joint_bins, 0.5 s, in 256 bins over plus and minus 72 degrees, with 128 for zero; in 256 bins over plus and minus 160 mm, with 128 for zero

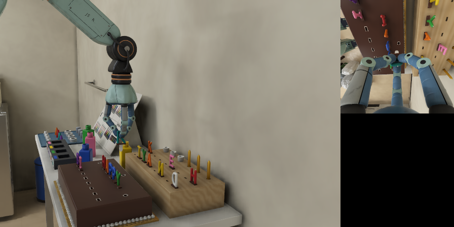R joints -2 18 107 0 51 37, 455 18 201, -1 0 -100, 83 -56 -1, 7, tips 0 -12 145, 10 5 146, -10 6 146. Torso joints 315. Base. Camera 175 -924 433, 42 89 -17, 91 -42 2

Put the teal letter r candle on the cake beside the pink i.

116 117 158 127 110 244 0 128 128 128 128 129 129 128 127 128 128 128 128 128
